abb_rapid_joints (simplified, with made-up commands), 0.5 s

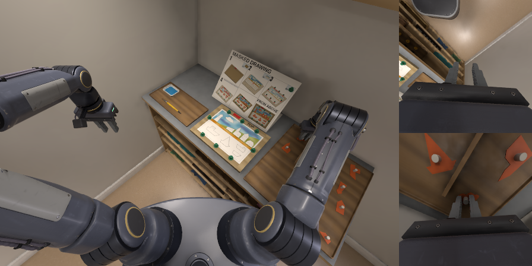R joints 30 63 -24 49 7 58 -34, 519 -570 19, 0 0 -100, 14 99 0, 16. L joints 21 9 11 104 -24 66 0, 397 336 273, 0 0 -100, -1 100 0, 30. Torso joints 566. Base. Head 0 56. Camera 44 -1 768, 56 0 -83, 0 -100 0
T_ROB_R: MoveAbsJ [29.6,62.9,-24.4,48.9,7.1,57.6,-34.1], v10, fine, tool0;
T_ROB_R: g_MoveTo 16.0;
T_ROB_L: MoveAbsJ [21.0,9.2,11.4,103.5,-24.0,65.9,0.1], v10, fine, tool0;
T_ROB_L: g_MoveTo 30.0;
Set_torso [566.2];
Set_base [0.0,0.0,0.0];
Set_head [0.0,55.9];

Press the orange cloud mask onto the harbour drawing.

T_ROB_R: MoveAbsJ [28.9,60.9,-24.5,49.5,6.8,59.0,-34.1], v20, fine, tool0;
T_ROB_R: g_MoveTo 0.0;
Set_base [-0.1,-0.1,0.0];
Set_head [0.1,55.9];
